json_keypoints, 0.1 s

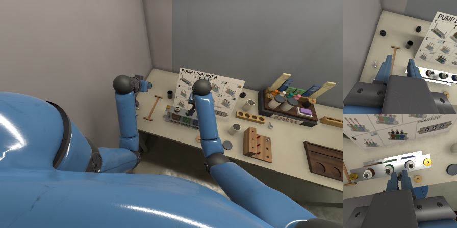R 558 15 1023, 25 -1 -97, -2 -100 0, 12. L 543 313 1122, 71 2 -71, 4 -100 0, 38. Base. Head 18 58. Camera 96 21 1653, 50 16 -85, 31 -95 0
{"right": {"points": [527.7, 16.0, 1139.1, 558.4, 30.9, 1022.9, 557.8, -1.1, 1023.1]}, "left": {"points": [458.3, 310.1, 1207.0, 544.3, 284.2, 1122.4, 542.2, 341.8, 1122.3]}, "base": [0.0, 0.0, 0.000], "head": [0.310, 1.017]}

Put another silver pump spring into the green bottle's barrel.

{"right": {"points": [533.7, 49.9, 1132.7, 564.1, 63.9, 1016.6, 564.1, 34.8, 1016.7]}, "left": {"points": [458.2, 310.0, 1207.1, 544.2, 283.9, 1122.5, 542.2, 341.5, 1122.3]}, "base": [0.0, 0.1, 0.000], "head": [0.308, 1.017]}
